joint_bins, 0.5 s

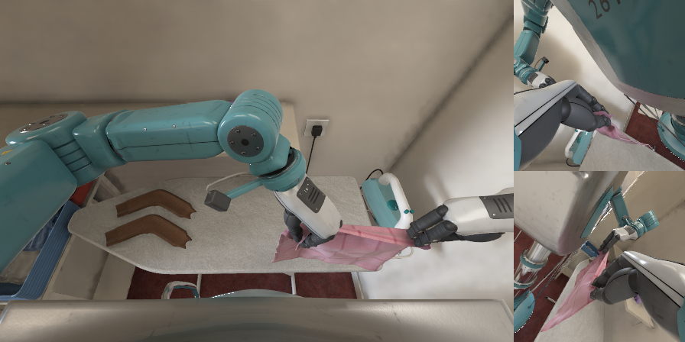R joints 80 105 -99 134 132 -53 -80, 216 -280 1291, 3 25 -97, 10 96 25, 0, tips 12 38 125, 21 47 125, 9 51 126. L joints 68 12 -78 116 86 -70 -20, 219 -80 1291, -1 0 -100, 49 87 -1, 0, tips 18 -39 125, 22 -52 126, 4 -42 123. Torso joints 627. Base. Head 0 54. Camera 84 0 1674, 58 0 -81, 0 -100 0

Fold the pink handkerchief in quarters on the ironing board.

104 128 146 128 133 134 121 0 128 128 128 128 128 128 128 128 128 123 127 130 129 124 125 128 0 128 128 128 128 128 128 128 128 128 92 128 128 128 128 128
